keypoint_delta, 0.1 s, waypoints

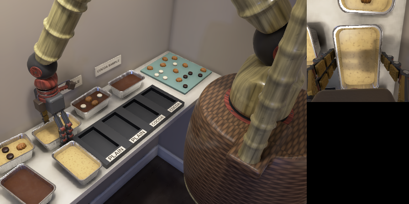R -287 758 722, 0 100 1, -76 0 65, 101. Base. Camera 796, 4 64 77, 100 -7 0

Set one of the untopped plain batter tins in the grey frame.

R500501501499500500498499498 B500500500
